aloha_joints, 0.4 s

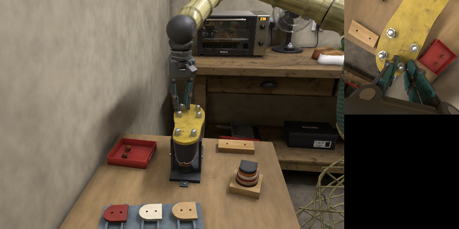R joints 110 22 68 104 106 73 147, 688 50 174, 0 0 -100, 95 31 0, 24. Torso joints 634. Camera 547 927 535, 18 -89 -41, -98 -19 -2
[1.928, 0.386, 1.181, 1.809, 1.848, 1.266, 2.571, 0.21, 0.634]

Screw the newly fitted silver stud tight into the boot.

[1.910, 0.392, 1.202, 1.810, 1.831, 1.283, 2.238, 0.21, 0.634]
